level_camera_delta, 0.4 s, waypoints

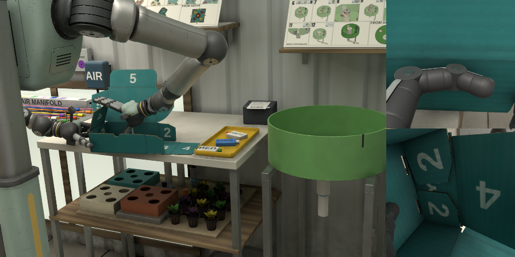R -335 470 1745, -89 38 24, -36 -92 16, 126, tips 0 -69 147, 23 99 132, 0 99 132, -23 99 132. L -368 513 1747, 96 17 -21, -23 7 -97, 126, tips 0 86 140, 23 21 103, 0 -80 144, -23 -76 146. Base. Camera 1371, -2 28 96, 100 6 0

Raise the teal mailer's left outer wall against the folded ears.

R499503500500500501500t500493498i500500500m500501499r500500500 L502500499500500500500t500487506i500501496m500500499r500509503 B500500500
